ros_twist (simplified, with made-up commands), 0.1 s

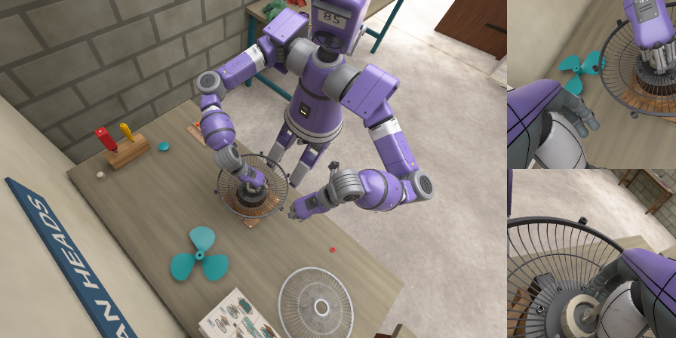R 385 50 157, 0 -1 -100, -54 84 -1, 46, tips 14 16 124, 24 77 125, 6 76 125, -10 40 61. L 379 277 285, -22 13 -97, -80 54 26, 46, tips 15 -16 124, 24 -77 126, 6 -77 126, -10 -40 66. Base. Camera 745 309 1040, -41 -30 -86, -70 71 8

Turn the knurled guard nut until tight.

right_twist: {linear: {x: 0.005, y: -0.006, z: -0.005}, angular: {x: -0.05, y: 0.00, z: -1.66}}
right_gripper: {position: 0.031}
right_thumb: {thumb_x: 0.000, thumb_y: 0.000, thumb_z: 0.000}
right_index: {index_x: 0.000, index_y: 0.000, index_z: 0.000}
right_middle: {middle_x: 0.000, middle_y: 0.000, middle_z: 0.000}
right_ring: {ring_x: 0.000, ring_y: 0.005, ring_z: -0.016}
left_twist: {linear: {x: 0.000, y: 0.000, z: 0.000}, angular: {x: 0.00, y: 0.00, z: 0.00}}
left_gripper: {position: 0.046}
left_thumb: {thumb_x: 0.000, thumb_y: 0.000, thumb_z: 0.000}
left_index: {index_x: 0.000, index_y: 0.000, index_z: 0.000}
left_middle: {middle_x: 0.000, middle_y: 0.000, middle_z: 0.000}
left_ring: {ring_x: 0.000, ring_y: 0.000, ring_z: 0.000}
cmd_vel: {linear: {x: 0.000, y: 0.000}, angular: {z: 0.00}}
